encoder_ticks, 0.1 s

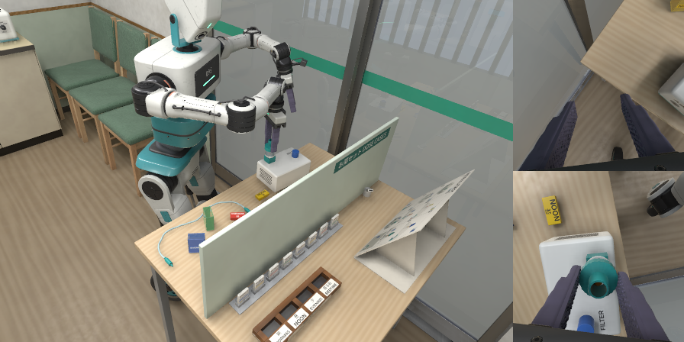R joints 91 3 -95 92 -89 85 -133, 386 62 172, 0 0 -100, -66 75 1, 48. L joints 69 78 -64 130 -105 90 66, 406 343 220, 28 8 -96, 28 -96 0, 59. Torso joints 386. Base. Camera 668 -1104 972, -22 76 -62, 95 31 5
3086,2083,970,3094,1038,3016,539,48,2834,2936,1324,3526,850,3074,2799,59,386,0,0,2048

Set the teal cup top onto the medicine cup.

3086,2081,967,3090,1038,3017,845,41,2834,2935,1324,3526,850,3074,2799,59,386,0,0,2048
